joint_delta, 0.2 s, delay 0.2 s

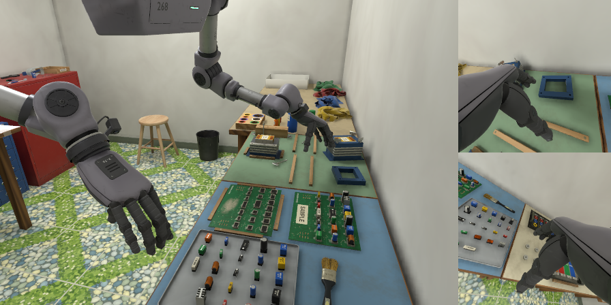R joints -66 53 136 -17 -39 66, 219 -351 1000, 0 0 -100, 100 0 0, 96, tips 15 -12 123, 26 105 124, 5 106 125, -16 106 122, -40 102 103. L joints -26 21 104 -10 -46 78, 356 416 889, 24 -21 -95, -62 -79 2, 96, tips 15 12 123, 26 -104 125, 5 -106 125, -16 -106 122, -39 -99 105. Torso joints 618. Base. Camera 563 -641 1316, -45 80 -40, 88 48 -2

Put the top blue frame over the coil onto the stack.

R500501501501498500500t500500500 L499500500500502501500t500499500i500499500m500500500r500500500l499497498 B501500488
